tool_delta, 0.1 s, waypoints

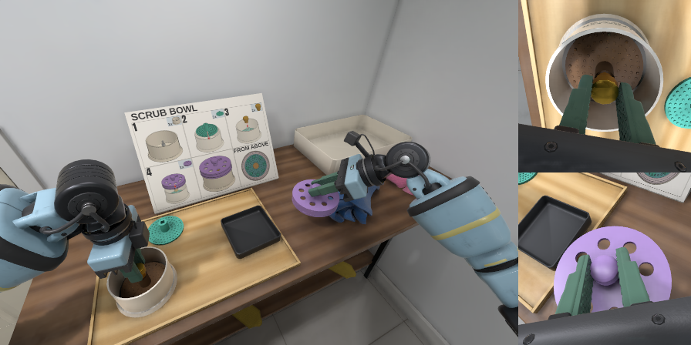R 145 373 428, -72 62 31, 39 -1 92, 24. L -245 419 237, 0 100 0, -26 0 96, 25. Base. Camera 1302, 0 60 80, 100 0 0

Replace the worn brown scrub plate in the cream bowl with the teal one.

R500500500500501500476 L500500503500500522511 B500500500
